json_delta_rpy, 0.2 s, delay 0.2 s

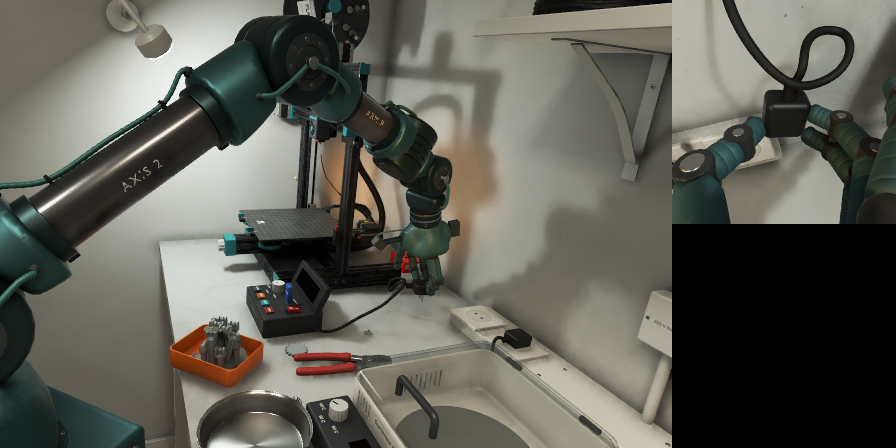R 700 -339 95, 27 -9 -96, 78 60 17, 30, tips 0 -24 143, 35 81 144, 12 25 146, -12 22 146, -35 85 142. Camera -227 -487 493, 89 35 -30, 39 -92 9

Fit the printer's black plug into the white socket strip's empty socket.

{"arm": {"position": {"x": 3.5, "y": -16.3, "z": 2.3}, "rotation": {"roll": 0.1, "pitch": 0.2, "yaw": 3.3}, "grip": 0.12}}
